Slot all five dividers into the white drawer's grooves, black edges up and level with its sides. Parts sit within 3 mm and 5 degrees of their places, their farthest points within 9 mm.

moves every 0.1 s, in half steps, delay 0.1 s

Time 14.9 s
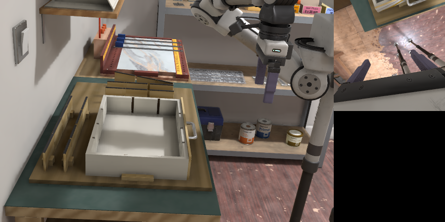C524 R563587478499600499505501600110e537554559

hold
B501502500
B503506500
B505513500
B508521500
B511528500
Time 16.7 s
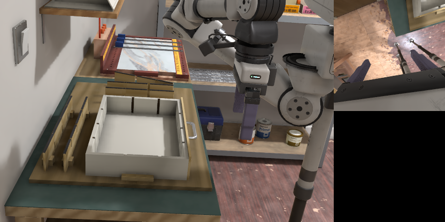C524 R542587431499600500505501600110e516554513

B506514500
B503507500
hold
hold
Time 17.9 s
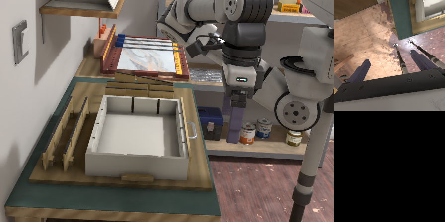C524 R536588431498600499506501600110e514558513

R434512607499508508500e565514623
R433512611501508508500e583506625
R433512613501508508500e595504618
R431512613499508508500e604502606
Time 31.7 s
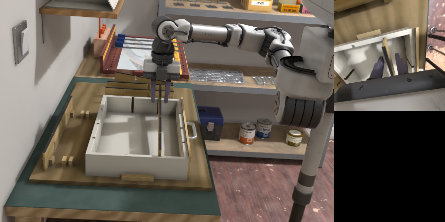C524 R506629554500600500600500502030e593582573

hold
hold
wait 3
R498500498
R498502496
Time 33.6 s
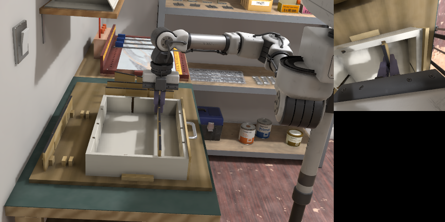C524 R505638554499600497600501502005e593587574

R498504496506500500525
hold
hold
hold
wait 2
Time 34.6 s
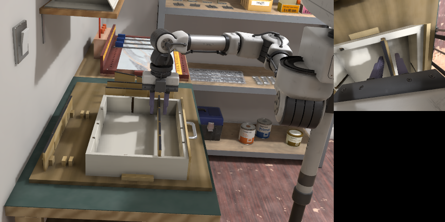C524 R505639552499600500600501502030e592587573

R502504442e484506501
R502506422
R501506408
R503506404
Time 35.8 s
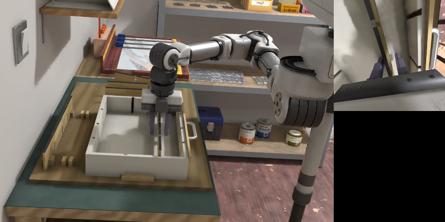C524 R506641520499600500600501502030e579585573

hold
R500500500500500500470
hold
hold
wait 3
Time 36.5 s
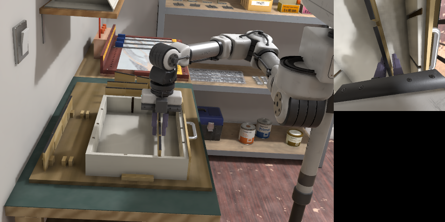C524 R506641520499600500600501502009e579585573

hold
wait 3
R500508500
R498516500
R498522500
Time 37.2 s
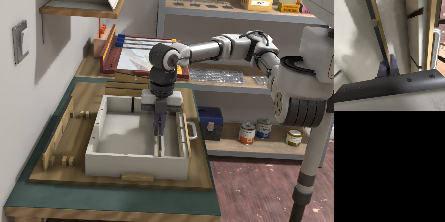C524 R506642520499600500600501502005e579586573

R498524500
R500526500
R500524500
R500524498
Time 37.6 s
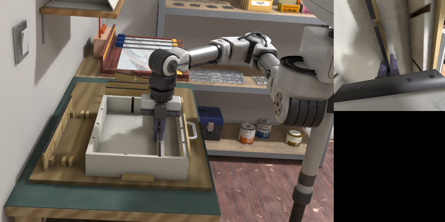C524 R506645520499600501600501502005e578587573

R500524498498500498500
R500516498
R500506498
hold
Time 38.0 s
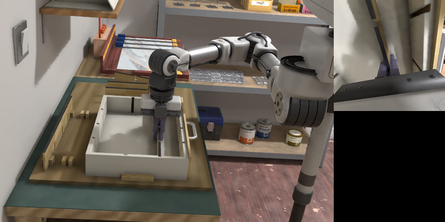C524 R506645520499600501600501502005e578587573

R500504498
hold
hold
R500504498498500500525
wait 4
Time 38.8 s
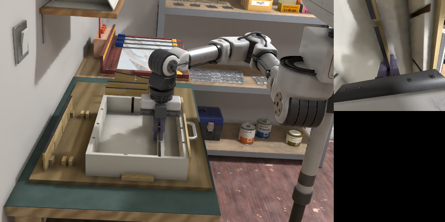C524 R506645520499600501600501502005e578587573

hold
hold
hold
R500494500
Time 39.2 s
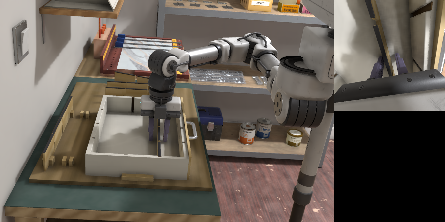C524 R506645520499600500600501502030e578587573

R500482500
R500456500
R498426500
R498410504500504500500
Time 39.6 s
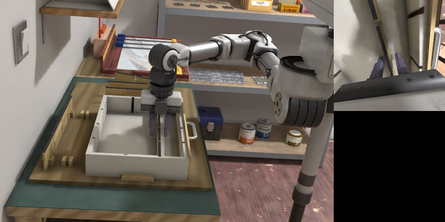C524 R506639520499600500600501502030e578585573

R497418510500508500500
R494442528500518500500
R486470549500530500500
R478490577500548500500
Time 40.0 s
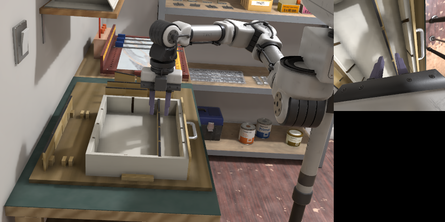C524 R505625524499600500600501493030e580577571

R472500602500564500500
R469502620500576500500
R466500628500582500500
R466500632500586500500
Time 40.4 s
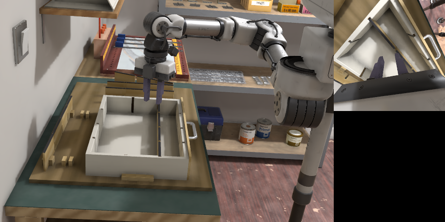C524 R500624545500600500587500450030e584576572

R466500634502586502500
R466500632502584502500
R466500628502582502500
R469508616502574500500
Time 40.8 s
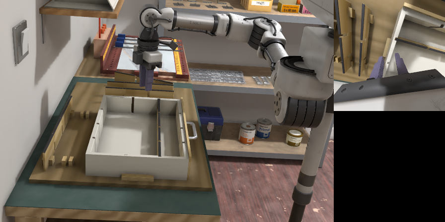C524 R493624571499600499544500410030e583575571

R473520596502562500500
R481526569502544500500
R487524543502528502500
R492516521502514502500
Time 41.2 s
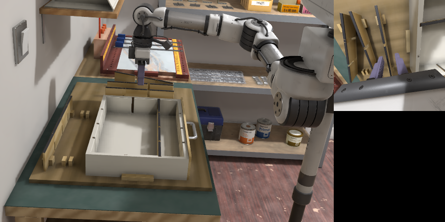C524 R489628589500600500506500400030e577576571

hold
hold
hold
hold
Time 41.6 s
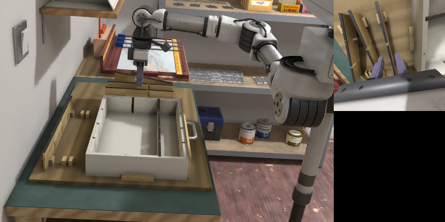C524 R488630591499600500502500400030e576577571

R500514500
R500532500
R502560498498500498500
R504578498
R504572498
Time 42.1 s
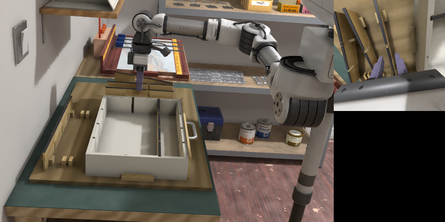C524 R488635591499600500502500400030e576580572

R504548500
R500522498
hold
hold
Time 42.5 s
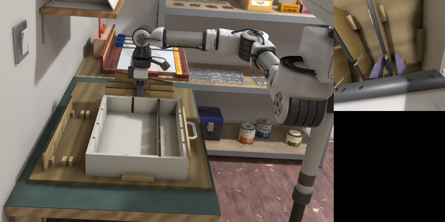C524 R489646590499600500502500400030e577585572

hold
R500498500500498500470
hold
hold
hold
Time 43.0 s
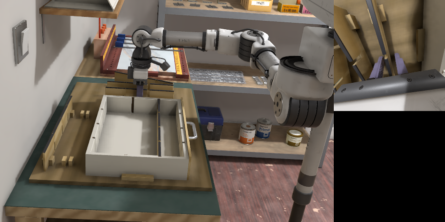C524 R489646590499600500503500400023e577585572

hold
hold
hold
R500492500
R500480500
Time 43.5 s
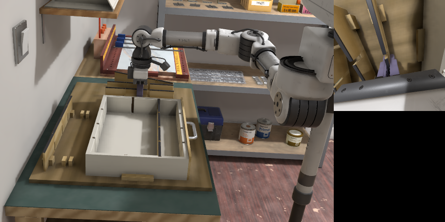C524 R489646590499600500503500400005e577585572

R500454500
R500430500
R500410500
R500404498500496500500
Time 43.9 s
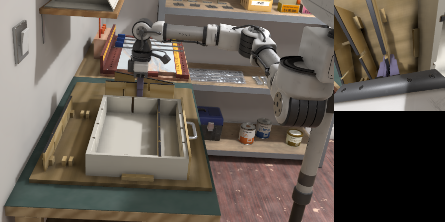C524 R489638590499600500503500400005e577581572

R501418492500486500500
R499442484500474500500
R502470474500456500500
R501488466500440500500
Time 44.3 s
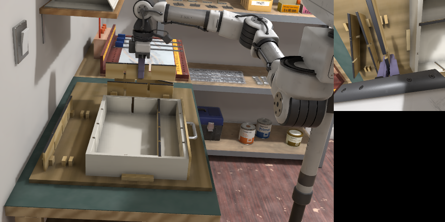C524 R489622589499600500512500401005e576573570

R503498460500426498500
R504500454500418498500
R504500452500414500500
R504502452498414500500
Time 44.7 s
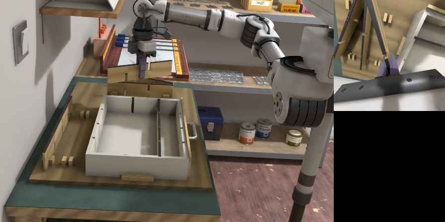C524 R489620581500600500557500418005e577574570

R504500452498414500500
R504500452500414500500
R504500452500414500500
R504500452500414500500
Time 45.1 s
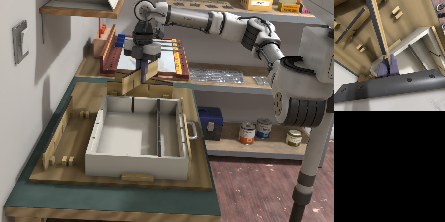C524 R490620571499600500593501464005e578576571

R504502450498412500500
R504500452500412500500
R504500452500414500500e500492498
R504500452500414500500e496486496
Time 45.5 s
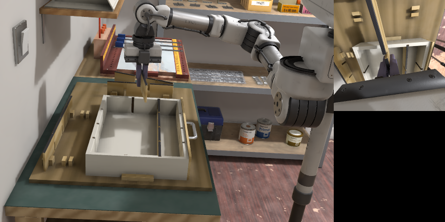C524 R491620562499600500597501524005e578578571

R504500452500414498500e494494498
R502500452500414500500
R502500452498414500500
R504500452498414500500
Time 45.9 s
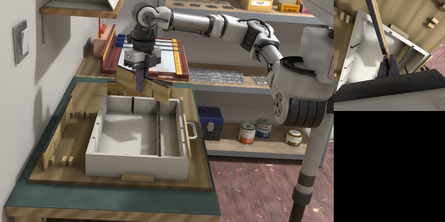C524 R491620552499600500566500575005e577577571

R503506456500420498500
R503516462500430500500
R502532470500446500500
R502542480500462500500
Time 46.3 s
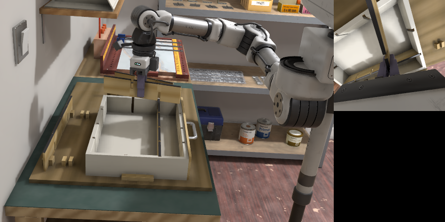C524 R492622543500600500516500599005e574581571

R501538488500480500500
R500526494500492500500
R502512500
hold
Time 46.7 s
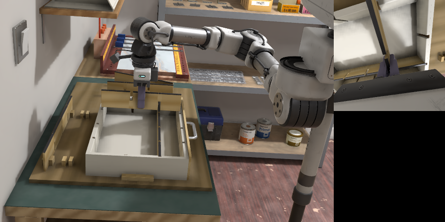C524 R492629540500600500498500600005e574585572

hold
hold
R500502502
R500504502
R502510502
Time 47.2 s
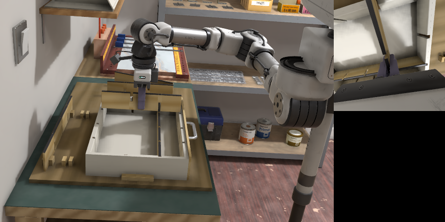C524 R492629540500600500498500600005e574586572

R502516500
R500530500
R500542500
R500550500
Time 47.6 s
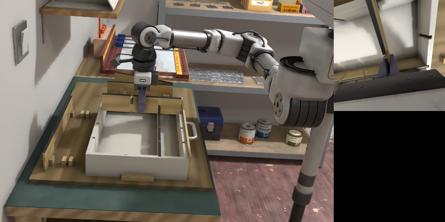C524 R492633541499600500498500600005e575587572

R500552502
R500552500
R500550500
R502536502
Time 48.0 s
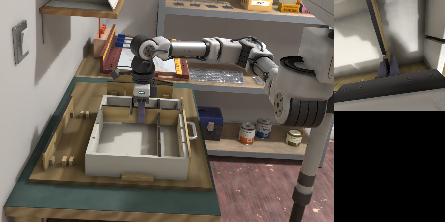C524 R492642540499600500498500600005e575592573

hold
R500512502
R500506500
hold
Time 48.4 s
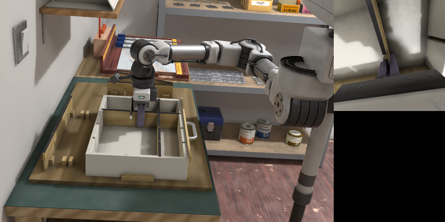C524 R492644540500600500498500600005e575593573

hold
R500506502500500500525
hold
hold
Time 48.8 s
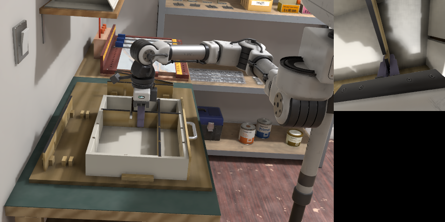C524 R492644541500600500498500600006e575593573

R500502500
hold
hold
R500498500
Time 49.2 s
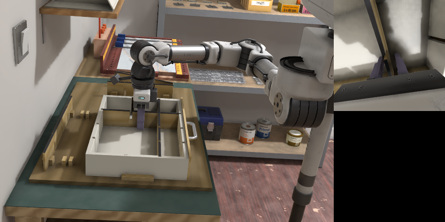C524 R492645541500600500498500600030e575593573

R500490500
R500474500
R500448500
R500424500
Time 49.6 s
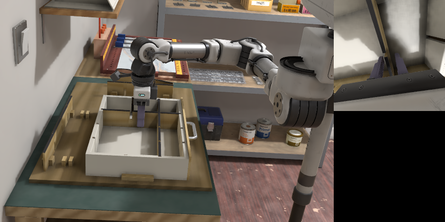C524 R492642541500600500498500600030e575592573

R500416502500502500500
R498424504500506500500
R497450512500518500500
R498476522500532500500
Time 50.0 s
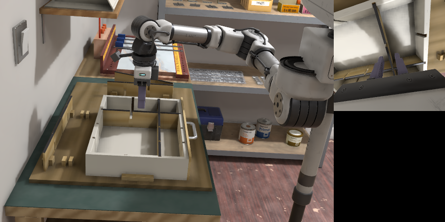C524 R492626541499600500501500600030e575584572

R499494536500548500500
R496498546500562500500
R496500554500574500500
R496500558500580500500
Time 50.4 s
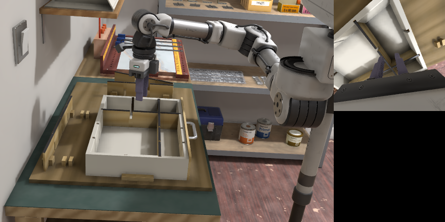C524 R491624549500600500536500593030e576581572

R497500560500582500500
R496500558500582500500
R496500558500582500500
R495500560502582500500
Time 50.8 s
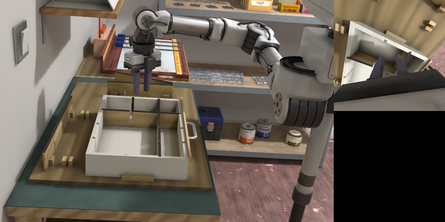C524 R491624560500600500581500558030e578579572

R497500560502582500500
R497500560500580500500
R496500558500580502500
R496500558502582500500
